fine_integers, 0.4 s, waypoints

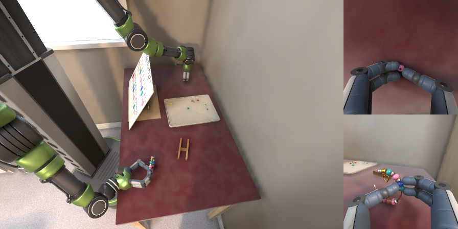R 472 -94 58, 80 60 4, 58 -79 19, 5, tips 0 -11 128, 12 11 130, -12 10 130. L 409 626 1, 1 -3 -100, -25 97 -3, 4, tips 0 11 130, 12 -11 132, -12 -8 131. Base. Camera 625 -303 732, -20 61 -77, 94 35 2
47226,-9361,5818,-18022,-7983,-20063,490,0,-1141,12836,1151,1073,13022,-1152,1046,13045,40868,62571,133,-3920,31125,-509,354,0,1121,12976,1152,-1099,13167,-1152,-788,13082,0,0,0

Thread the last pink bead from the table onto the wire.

47233,-9417,5810,-18152,-7909,-19896,0,0,-810,12695,1152,560,12627,-1151,733,12820,40825,62480,-57,-4053,31080,-483,0,0,836,12757,1151,-787,12965,-1151,-571,12974,-8,-20,-10
